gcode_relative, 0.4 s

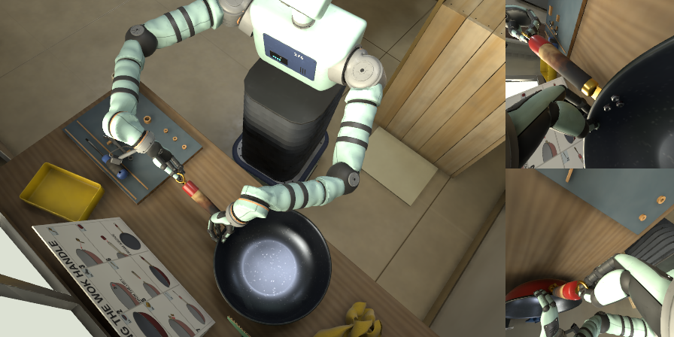R 640 -52 146, 26 96 -13, -59 5 -80, 0, tips 13 33 103, 17 42 105, 4 42 104. L 702 139 82, 46 28 -84, -11 96 26, 0, tips 13 -34 103, 18 -43 104, 3 -43 103. Base. Camera 905 305 1070, -39 -20 -90, -55 83 6

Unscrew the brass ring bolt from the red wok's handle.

T1 G91 G1 X0.5 Y1.1 Z1.9 A-15.9 B-45.1 C24.8 S0.1
T1 M100 (index) -0.2 -1.2 -0.8
T2 G91 G1 X0.0 Y0.0 Z0.0 A0.0 B0.0 C0.0 S0.4
